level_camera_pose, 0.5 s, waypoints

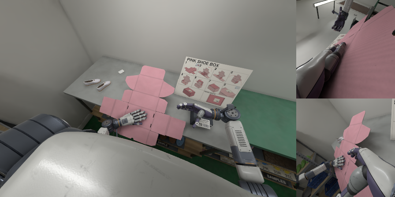R 210 517 234, -88 23 -41, -40 7 91, 96, tips 15 -23 117, 22 116 118, 4 117 119, -13 117 115, -28 114 95. L -79 728 311, 57 62 54, -76 65 5, 30, tips 56 -104 74, 27 -144 96, 4 -154 102, -18 -145 98, -40 -122 87. Base. Head 21 56. Camera 1530, 0 83 56, 100 0 0
R553629309412523459460507591096t500500500i500500500m500500500r500500500l500500500 L480682328557562554424565505030t500500500i500500500m500500500r500500500l500500500 B500500500 E500500

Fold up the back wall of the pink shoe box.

R553631312412519457458508590096i500499500l501500500 L481679332562534570432568527029t499500501i500500501m500501500l500498498
